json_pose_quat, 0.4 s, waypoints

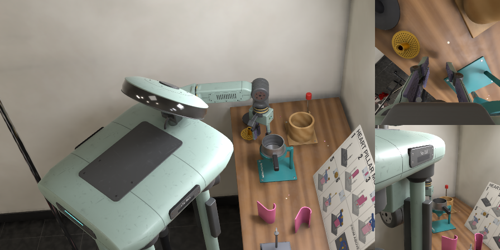R 637 39 66, 0 -1 -100, 8 -100 1, 40. Base. Camera -512 -824 1499, 48 55 -68, 66 -74 -13
{"arm": {"position": [0.637, 0.039, 0.066], "rotation": [0.004, 0.999, 0.039, 0.001], "gripper": 0.040}, "base": [0.000, 0.000, 0.000]}

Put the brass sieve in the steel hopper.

{"arm": {"position": [0.668, 0.128, 0.066], "rotation": [0.004, 0.998, 0.065, 0.001]}}
